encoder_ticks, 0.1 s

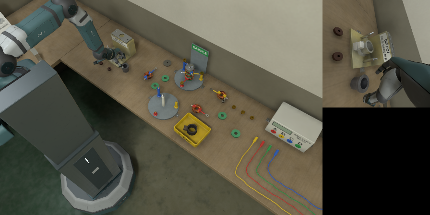R joints 83 80 93 -37 -39, 122 -555 82, -35 -26 -90, 61 -80 0, 45, tips 15 6 124, 15 88 126, 6 44 74. Torso joints 937. Base. Camera -831 28 1279, 39 -35 -85, -73 -68 -5
2989,2956,3105,1631,1608,45,15,6,124,15,88,126,6,44,74,937,0,0,2048

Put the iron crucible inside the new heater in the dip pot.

2990,2961,3100,1631,1607,45,16,5,124,15,89,126,6,44,74,936,0,0,2048
